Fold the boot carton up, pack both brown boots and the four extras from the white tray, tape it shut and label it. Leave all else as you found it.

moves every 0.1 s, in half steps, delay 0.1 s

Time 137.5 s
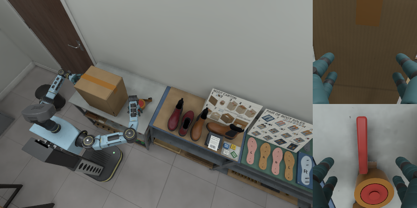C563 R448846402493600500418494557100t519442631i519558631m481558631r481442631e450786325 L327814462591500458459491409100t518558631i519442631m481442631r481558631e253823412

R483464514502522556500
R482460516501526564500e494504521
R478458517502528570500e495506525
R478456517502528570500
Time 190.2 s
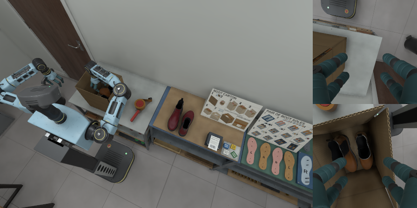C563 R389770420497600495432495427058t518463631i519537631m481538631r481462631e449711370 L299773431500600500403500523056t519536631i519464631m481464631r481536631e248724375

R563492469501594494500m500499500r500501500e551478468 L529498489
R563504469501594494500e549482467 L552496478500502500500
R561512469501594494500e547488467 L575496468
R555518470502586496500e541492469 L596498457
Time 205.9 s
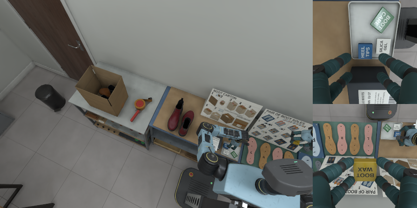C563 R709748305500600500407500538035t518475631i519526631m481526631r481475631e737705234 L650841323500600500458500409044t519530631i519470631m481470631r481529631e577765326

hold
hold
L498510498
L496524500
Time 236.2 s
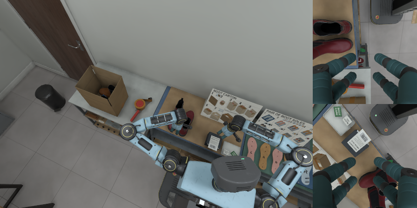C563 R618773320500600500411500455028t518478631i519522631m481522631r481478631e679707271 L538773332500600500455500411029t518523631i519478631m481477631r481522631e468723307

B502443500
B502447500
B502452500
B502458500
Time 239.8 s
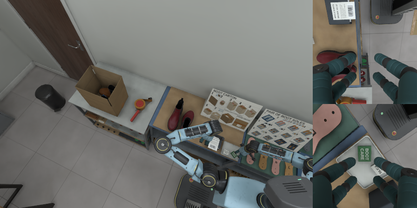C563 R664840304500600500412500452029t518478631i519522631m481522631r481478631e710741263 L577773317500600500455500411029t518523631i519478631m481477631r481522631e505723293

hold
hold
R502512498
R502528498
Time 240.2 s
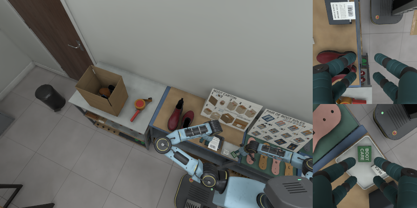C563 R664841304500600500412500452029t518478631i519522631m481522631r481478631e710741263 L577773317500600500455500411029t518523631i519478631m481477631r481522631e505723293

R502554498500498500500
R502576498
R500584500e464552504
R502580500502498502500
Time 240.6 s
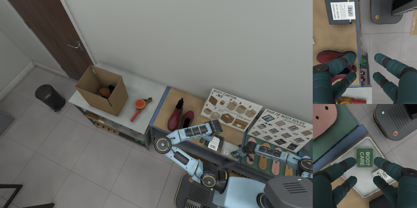C563 R664853304500600499413500451029t518478631i519522631m481522631r481478631e706749263 L578773317500600500455500411029t518523631i519478631m481477631r481522631e505723293

R500560498
R502540498
R502522498
R502510498t500506500i500495500m500495500r500505500
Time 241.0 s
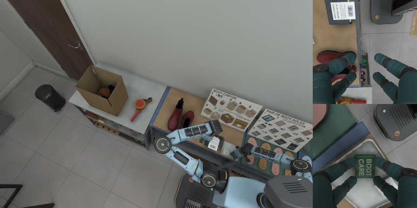C563 R664861304500600500413500450029t518478631i519522631m481522631r481478631e703754263 L577773317500600500455500411029t518523631i519478631m481477631r481522631e505723293

hold
Rt500506500i500495500m500495500
Rt500506500i500501500m500495500r500505500
Rt500503499i500496499m500496499r500503499
Rt500506497i500491497m500491497r500508497
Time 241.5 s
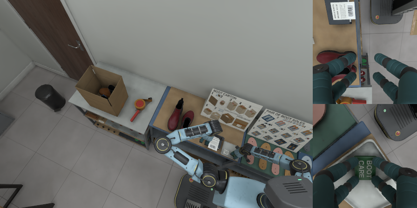C563 R664862304500600500413500451021t518483632i519521631m481520632r481482631e703754263 L577773317500600500455500411029t518523631i519478631m481477631r481522631e505723293

Rt500508496i500486495m500487495r500511495
R500496496
R500492496
R502486498
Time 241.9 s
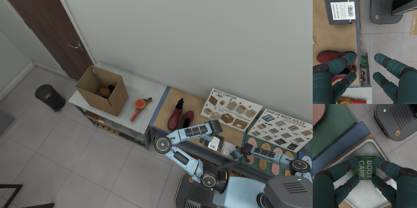C563 R664861304500600500413500451021t518483631i519520631m481520632r481482631e703754263 L577773317500600500455500411029t518523631i519478631m481477631r481522631e505723293

R502480498
R502478498
R502474498500502500500
R508462495500504500500
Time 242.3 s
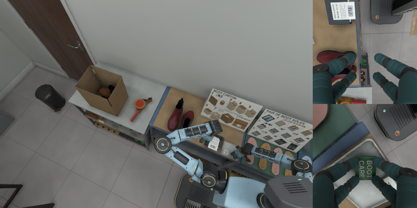C563 R664858304500600500413500451021t518483631i519520631m481520632r481482631e704752263 L577773317500600500455500411029t518523631i519478631m481477631r481522631e505723293

R513442493500508500500 L504500496
R523416489500512500500e545438491 L513506495
R531394487500518500500e555424484 L529516493
R540378484498524500500e558418476 L555532490
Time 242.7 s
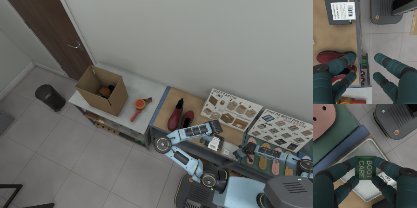C563 R666847304500600501411500455021t518483631i519520631m481520632r481482631e712743262 L579773316500600500455500411029t518523631i519478631m481477631r481522631e506721295

R546368481498526500500 L581550489
R550364482498528500500 L605568487
R552364480498530500500 L619584483
R552364480498530500500e548426442 L625596482
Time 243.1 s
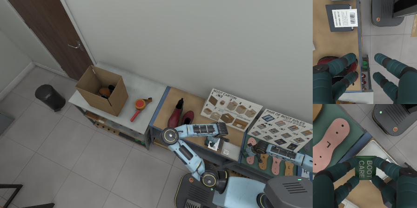C563 R674825301500600501405500470021t518483631i519520631m481520632r481482631e723729253 L592783315499600500455499411029t518523631i519478631m481477631r481522631e522712309

R554364480498532500500e545428435 L625602480
R552362478498532500500e539432431 L623606481
R552362478498534500500 L619610481
R554364478498534500500 L615614482
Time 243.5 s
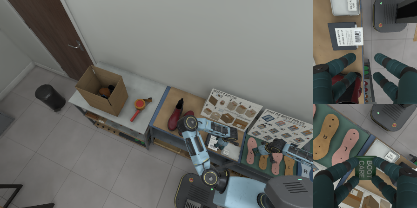C563 R683802298500600501401500488021t518483631i519520631m481520632r481482631e730717241 L613800313498600500455499411029t518523631i519478631m481477631r481522631e548715322

R556364478498534500500 L611618484
R560366477498534500500 L607622484
R560368477498536500500e513462436 L603622485e624586491
R562368475498538500500e508464441 L591614486e608582480
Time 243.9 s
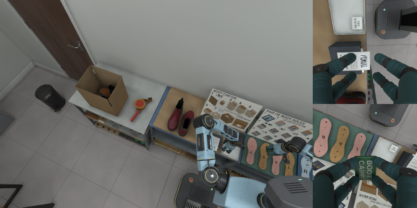C563 R693779294499600501400499509021t518483631i519520631m481520632r481482631e734710228 L633821310498600499455499411029t518523631i519478631m481477631r481522631e572729324

R560370475498538500500e505468449 L579600487e592574474
R556380478498536500500e502476460 L557576492
R548396481498532500500e499480472 L540552494
R537422486498526498500e498484482 L520528498
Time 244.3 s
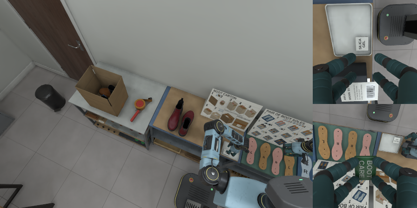C563 R703759291499600501404499528021t518483631i519520631m481520632r481482631e735707221 L645836309499600499455499411029t518523631i519478631m481477631r481522631e583738321

R525444489498518498500e497488490
R513468495
hold
R500496498500502500500
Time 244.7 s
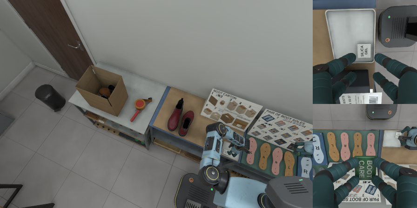C563 R708749289500600500408499539021t518483631i519520631m481520632r481482631e735704218 L648840308500600500455500411029t518523631i519478631m481477631r481522631e586741319

R498498498
hold
hold
hold
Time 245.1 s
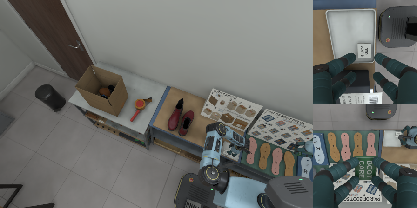C563 R709748289499600500408499540021t518483631i519520631m481520632r481482631e735704218 L648840308500600500455500411029t518523631i519478631m481477631r481522631e586741319

R494498499 L496500500
R490498501 L494500501
L492500501
hold
hold
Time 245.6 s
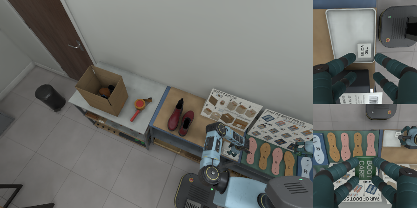C563 R708748289499600500408499540021t518483631i519520631m481520632r481482631e735704218 L647840309500600500455500411029t518523631i519478631m481477631r481522631e586741319

hold
hold
L498512498
L498530498
L496556500
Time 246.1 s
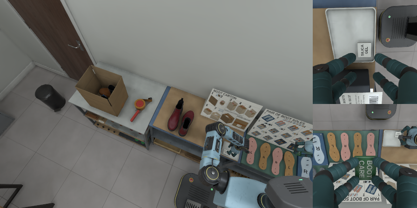C563 R708748289499600500408499540021t518483631i519520631m481520632r481482631e735704218 L647841309500600500455500411029t518523631i519478631m481477631r481522631e586742319

L496576500
L496584500
L496580498
L496562498
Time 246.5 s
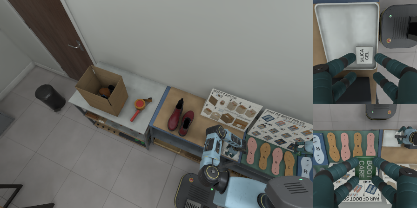C563 R708748289499600500408499540021t518483631i519520631m481520632r481482631e735704218 L647854309499600500455499411029t518523631i519478631m481477631r481522631e588752315

L496540498
L498522498
Lt500495500i500505500m500504500r500496500e495516492
hold
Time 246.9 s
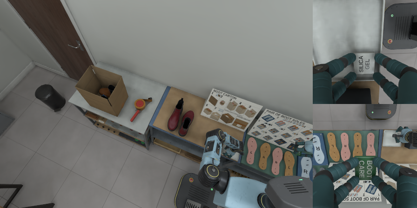C563 R708748289499600500408499540021t518483631i519520631m481520632r481482631e735704218 L647861309500600500455500411029t518523631i519478631m481477631r481522631e589756312

L496500500t500495500m500504500r500496500
Lt500495500i500505500m500504500r500496500
Lt501500500i500499500m500504500r500496500
Lt500498500i500502500m500501500r500499500
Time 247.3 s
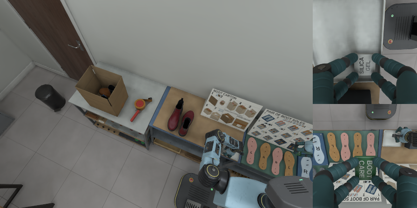C563 R708748289499600500408499540021t518483631i519520631m481520632r481482631e735704218 L647861309500600500455500411021t519518631i519481631m481481631r481518631e588757312

Lt500495498i500508497m500506498r500494498
Lt500492497i500512496m500511496r500489496
hold
L498496498i500512496
L498492498
L498484498
L498478498
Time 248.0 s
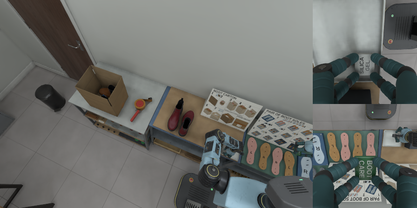C563 R708748289499600500408499540021t518483631i519520631m481520632r481482631e735704218 L647861309500600500455500411018t519517631i519483631m481483631r481517631e588756313

L496476498
L496474500500502500500
L500456502500510500500
L503434506500520500500
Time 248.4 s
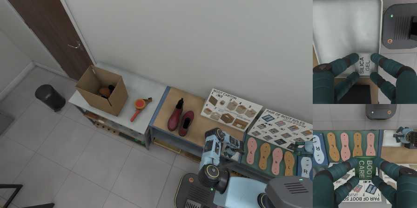C563 R708748289499600500408499540021t518483631i519520631m481520632r481482631e735704218 L647856309500600500454500411018t519517631i519483631m481483631r481517631e587753315

L505402510500532502500
L507376513500544502500e489420529
L510356515500556504500
L512346517501566506500
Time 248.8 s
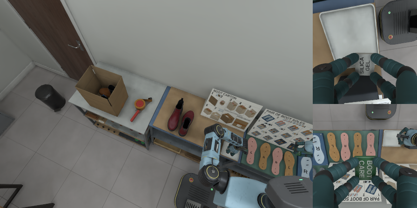C563 R708748289499600500408499540021t518483631i519520631m481520632r481482631e735704218 L648839311500600501438500422018t519517631i519483631m481483631r481517631e584741320

L514342519499572506500
L514342521499576506500e491418509
L515342523499578506500e494420503
L517342524499582506500e498426498
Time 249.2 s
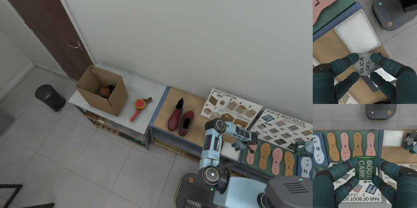C563 R708748289499600500408499540021t518483631i519520631m481520632r481482631e735704218 L651812315497600502411498454018t519517631i519483631m481483631r481517631e582726322

L519344524497588508500e503436494
L519346524497590508500e511438489
L517362522497586508500
L514382521497578506500
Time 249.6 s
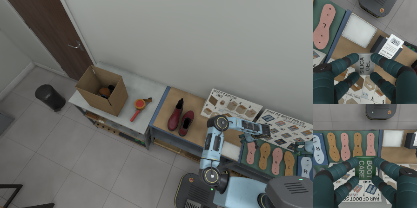C563 R708748289499600500408499540021t518483631i519520631m481520632r481482631e735704218 L655786319494600503400494504018t519517631i519483631m481483631r481517631e582715320

L510412517497560506500
L507440511496542504500
L503468506498524502500
hold
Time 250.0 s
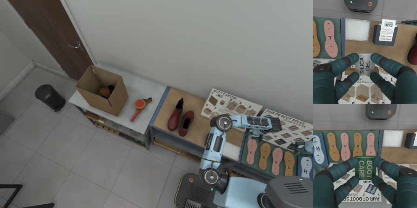C563 R708748289499600500408499540021t518483631i519520631m481520632r481482631e735704218 L657771322492600503408492538018t519517631i519483631m481483631r481517631e584711319

hold
hold
hold
B500503500
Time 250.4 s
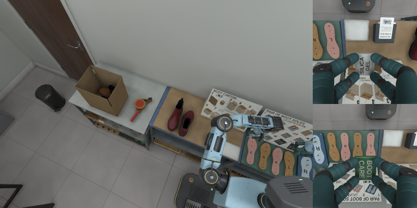C563 R708748289499600500408499540021t518483631i519520631m481520632r481482631e735704218 L657771322492600503409492540018t519517631i519483631m481483631r481517631e584711319

B500510500
B499517500
L490498503500500500500 B499524500
B498530500
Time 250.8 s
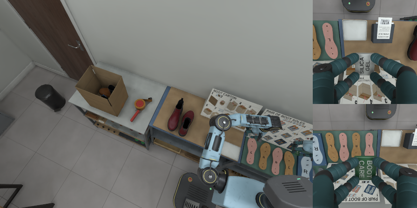C563 R703748291499600500408499540021t518483631i519520631m481520632r481482631e729704221 L652771324492600503409491540018t519517631i519483631m481483631r481517631e578711321

B498537500
B498542500
B498548500
L496500498 B497553500
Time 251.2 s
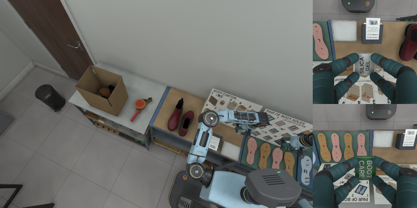C563 R686748298499600500408499540021t518483631i519520631m481520632r481482631e712704227 L635770331492600503409491540018t519517631i519483631m481483631r481517631e562711328

B497557500
B497561501
B497565501
B497568500
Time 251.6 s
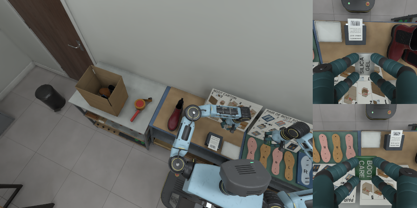C563 R661748307499600500408499540021t518483631i519520631m481520632r481482631e688704236 L610771340492600503409491540018t519517631i519483631m481483631r481517631e537711337

B497569500
B496570500
B496571500
B496572500
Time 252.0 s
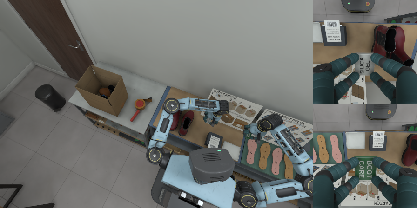C563 R633748318499600500408499540021t518483631i519520631m481520632r481482631e660704246 L582771351492600503409491540018t519517631i519483631m481483631r481517631e510711347

B497571501
B497569501
B497567500
B496564500
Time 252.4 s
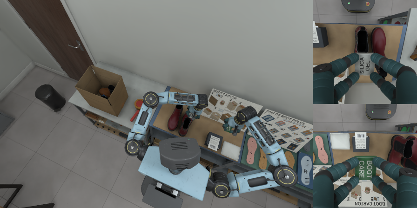C563 R605748329500600500408500540021t518483631i519520631m481520632r481482631e632704257 L554771362492600503409491540018t519517631i519483631m481483631r481517631e482711358

B497561500
B497557500
B498553500
B498547500
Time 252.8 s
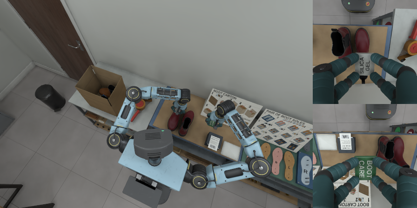C563 R582748337500600500408500540021t518483631i519520631m481520632r481482631e609704266 L530771370492600503409491540018t519517631i519483631m481483631r481517631e459711366

B498542500
B498536500
B498530500
B499523500
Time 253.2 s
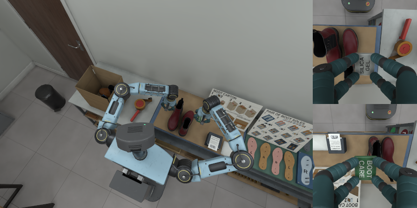C563 R566748343500600500408500540021t518483631i519520631m481520632r481482631e594704272 L515771376492600503409492540018t519517631i519483631m481483631r481517631e444711372

B499516500
B500509500
B500504500
B500505500
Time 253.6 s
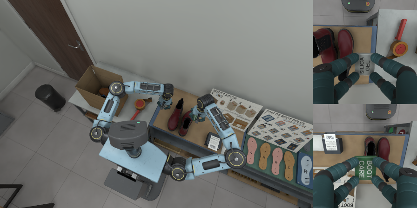C563 R562748345500600500408500540021t518483631i519520631m481520632r481482631e590704273 L511771378492600503409492540018t519517631i519483631m481483631r481517631e439711374

B500511500
B500518500
L486498502 B500525500
B501532501
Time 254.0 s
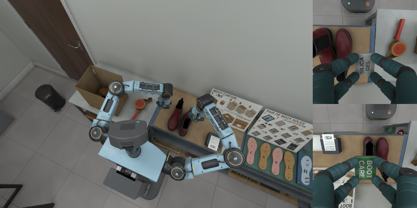C563 R557748347499600500408499540021t518483631i519520631m481520632r481482631e583704276 L506771380492600504409491540018t519517631i519483631m481483631r481517631e432711377

B501538501
B501544500
B501549500
B501553500
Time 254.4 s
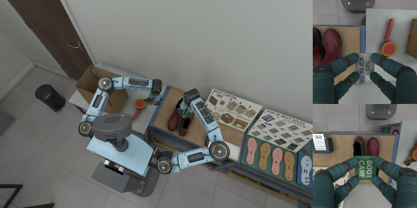C563 R540748355499600500408499540021t518483631i519520631m481520632r481482631e567704284 L489771388492600503409491540018t519517631i519483631m481483631r481517631e416711384

B501557500
B501561500
B501565500
B501567501
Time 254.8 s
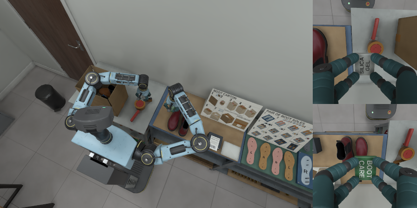C563 R516748365499600500408499540021t518483631i519520631m481520632r481482631e543704295 L465771398492600503409491540018t519517631i519483631m481483631r481517631e392711395

B501569501
B502570500
B502571500
B501571500
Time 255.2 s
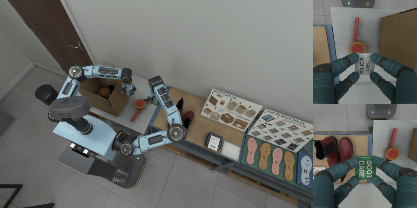C563 R489748378499600500408499540021t518483631i519520631m481520632r481482631e516704307 L438771411492600503409491540018t519517631i519483631m481483631r481517631e366711407

B501570501
B501569500
B501567500
B501564500
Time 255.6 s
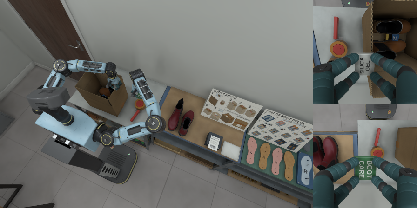C563 R462748390500600500408499540021t518483631i519520631m481520632r481482631e489704319 L411771423492600503409491540018t519517631i519483631m481483631r481517631e338711419

B502561501
B501557501
B501553500
B501547500
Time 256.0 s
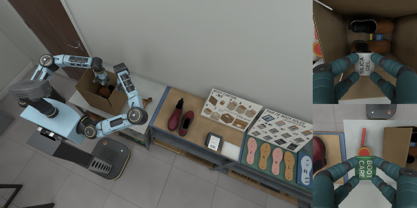C563 R439748401500600500408500539021t518483631i519520631m481520632r481482631e467704330 L388771434492600503409492540018t519517631i519483631m481483631r481517631e316711429

B501542500
B501536500
B501531500
B500524500
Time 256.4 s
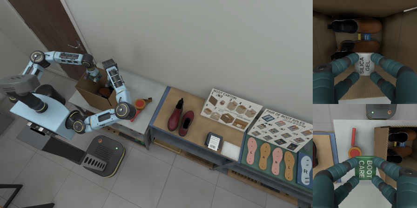C563 R424748408500600500408500539021t518483631i519520631m481520632r481482631e452704336 L373771440492600503409492540018t519517631i519483631m481483631r481517631e301711436

B500517500
B500510500
R503500494
hold
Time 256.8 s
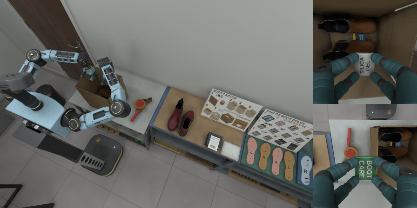C563 R419748410500600500408500539021t518483631i519520631m481520632r481482631e447704338 L368771442492600503409492540018t519517631i519483631m481483631r481517631e297711438

hold
hold
hold
hold
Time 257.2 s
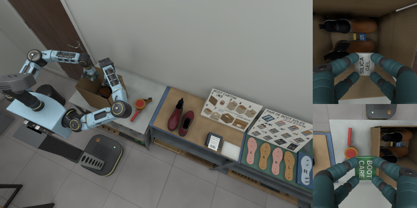C563 R421748409499600500408499539021t518483631i519520631m481520632r481482631e448704338 L370771442492600503409491540018t519517631i519483631m481483631r481517631e297711438

L488510503
L486524503
L485552506
L485576508
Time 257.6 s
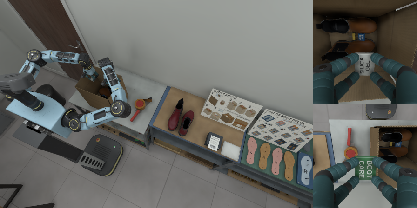C563 R420748409499600500408499539021t518483631i519520631m481520632r481482631e448704338 L368774443492600503409491539018t519517631i519483631m481483631r481517631e296713439

L487604507
L489624505e507552505
L490638501502500500500
L494642499
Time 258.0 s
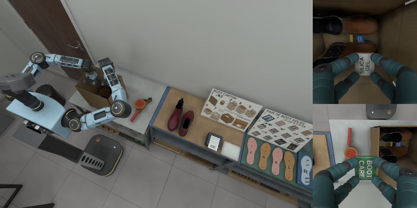C563 R420748409499600500408499539021t518483631i519520631m481520632r481482631e448704338 L366795444491600503409491539018t519517631i519483631m481483631r481517631e296722440

L496644496
L498644496
L498642498e530578483
L498638498e532576476
